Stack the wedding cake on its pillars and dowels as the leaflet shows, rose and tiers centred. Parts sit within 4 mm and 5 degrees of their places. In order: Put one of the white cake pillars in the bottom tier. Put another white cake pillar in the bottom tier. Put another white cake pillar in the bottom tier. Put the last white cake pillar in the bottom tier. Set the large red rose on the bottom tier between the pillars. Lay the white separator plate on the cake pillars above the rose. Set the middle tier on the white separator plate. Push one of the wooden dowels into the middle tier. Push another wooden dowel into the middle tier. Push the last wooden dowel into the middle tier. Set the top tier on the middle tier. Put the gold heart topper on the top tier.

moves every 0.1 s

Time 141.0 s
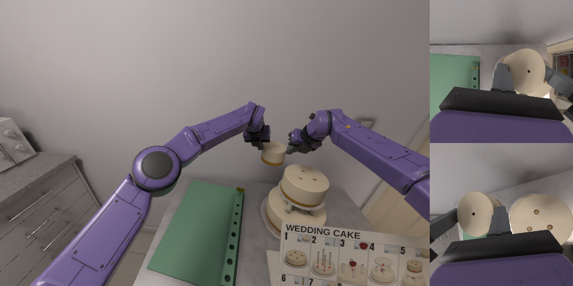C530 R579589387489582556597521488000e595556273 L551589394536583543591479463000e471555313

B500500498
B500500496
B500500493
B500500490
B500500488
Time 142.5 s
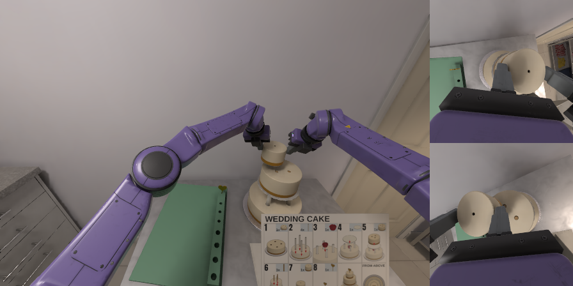C530 R579589387489582556597521488000e594556274 L551589394536583543591479463000e471555313

B500500492
B500500494
hold
B500500498
B500500494
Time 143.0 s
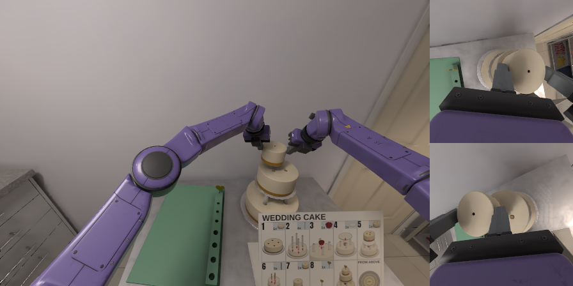C530 R579589387489582556597521488000e595556273 L551589394537583543591479463000e471554313

B500500489
B500500486
B500500487
B500500489
hold
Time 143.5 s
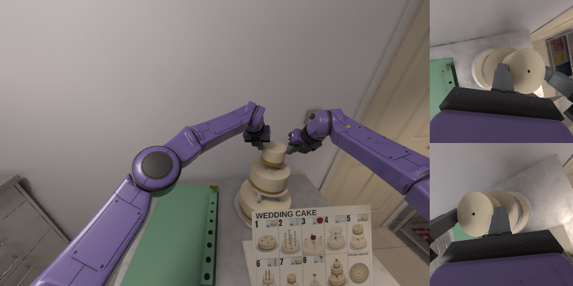C530 R579589387489582556597521488000e594556274 L551589394536583543591479463000e470555313

hold
hold
hold
hold
hold
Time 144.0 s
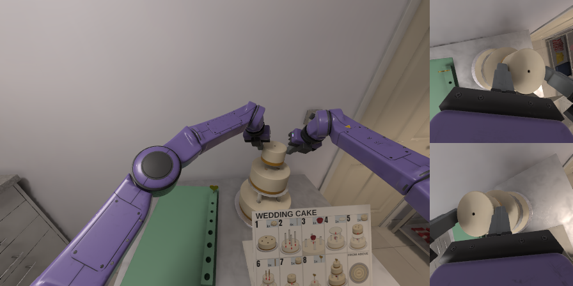C530 R579589387489582556597521488000e595556273 L551589394537583543591479463000e471554313

R495505499 L504505496
R495512498 L504512496
R495515498 L504515496
R495512499 L504513497
R495509499 L504509497
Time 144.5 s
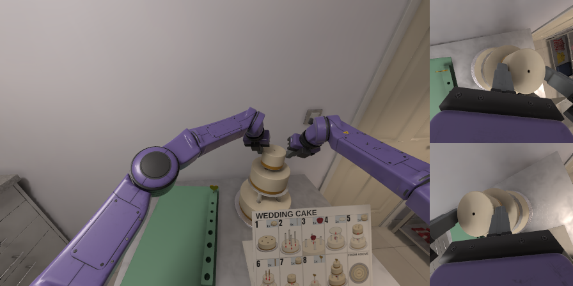C530 R579595386489582556597521488000e597557273 L552595394536583543591479463000e469556314

R495506499 L503506497
R494503499 L503503496
hold
hold
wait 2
R495500498 L504499497
